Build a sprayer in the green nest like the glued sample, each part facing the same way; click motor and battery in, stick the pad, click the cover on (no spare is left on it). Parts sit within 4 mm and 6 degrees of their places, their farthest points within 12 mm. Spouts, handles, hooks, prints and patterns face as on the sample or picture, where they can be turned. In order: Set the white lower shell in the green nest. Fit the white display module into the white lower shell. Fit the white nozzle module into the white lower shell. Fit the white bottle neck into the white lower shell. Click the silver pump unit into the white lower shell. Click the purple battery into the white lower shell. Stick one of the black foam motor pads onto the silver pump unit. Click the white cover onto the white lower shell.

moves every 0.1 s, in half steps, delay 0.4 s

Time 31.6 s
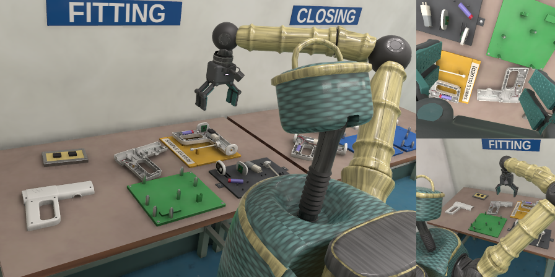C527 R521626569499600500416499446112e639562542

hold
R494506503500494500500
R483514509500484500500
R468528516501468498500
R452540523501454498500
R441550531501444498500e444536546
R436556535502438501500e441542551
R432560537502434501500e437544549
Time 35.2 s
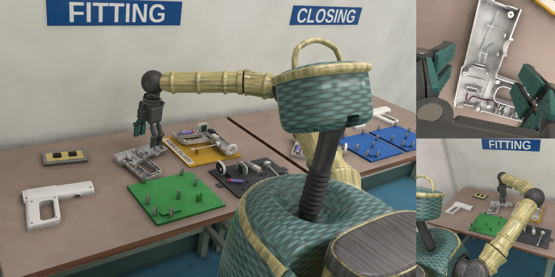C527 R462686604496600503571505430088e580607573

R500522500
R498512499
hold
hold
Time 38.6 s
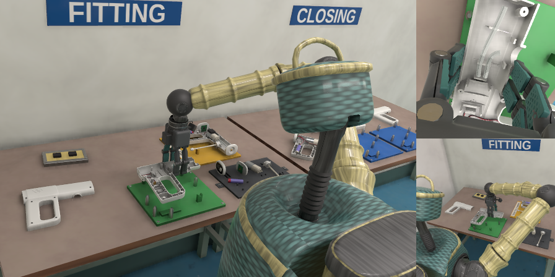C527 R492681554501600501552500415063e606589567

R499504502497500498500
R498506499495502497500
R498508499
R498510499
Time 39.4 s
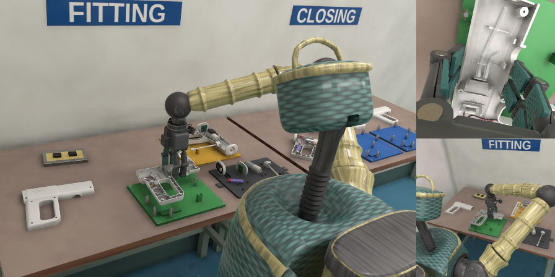C527 R491683554502600498552497414063e605590568

R500512500
R501510498e499514506
R501510498e499514506
R500512500e496506502
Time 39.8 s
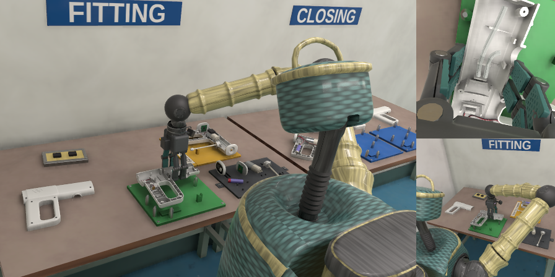C527 R491685554502600498552497414063e604591568

R500510500e496502500
R498510499e495504501
R498510499
R498512499
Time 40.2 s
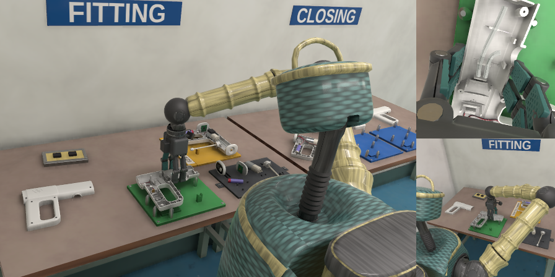C527 R491688554502600498552497415063e604593569

R498512499
R498510499
R498508499
hold
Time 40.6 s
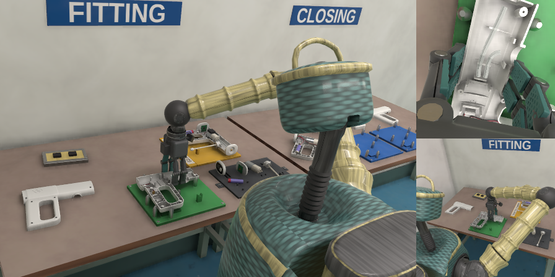C527 R492690554502600498553497415063e604593570

hold
R500500500500502500500
hold
hold
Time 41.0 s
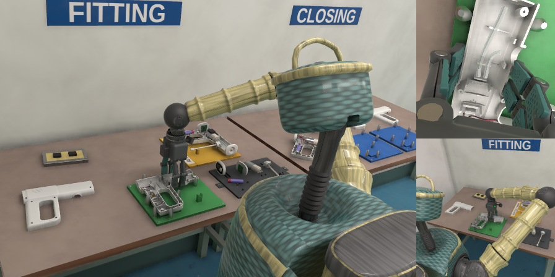C527 R492691554503600498553497415063e603594570

R498500499
hold
hold
R498500499500502500512
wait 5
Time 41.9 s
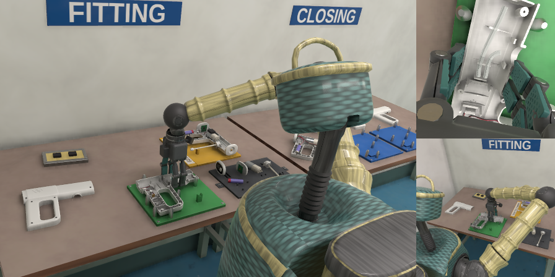C527 R491691554503600498552497415076e603594570

R501476498
R503454499500496500500
R510436506502486501500
R522436515502474501500e541492496
R544456528499458502500
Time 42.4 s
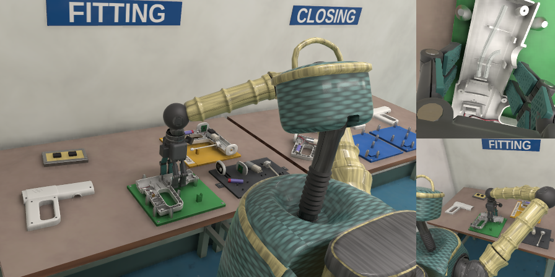C527 R491690554503600498552497415075e603593569

R564478541499442502500
R574490547500430500500e585534512
R576494548500426500500e588542511
R578496549500426500500e589542505
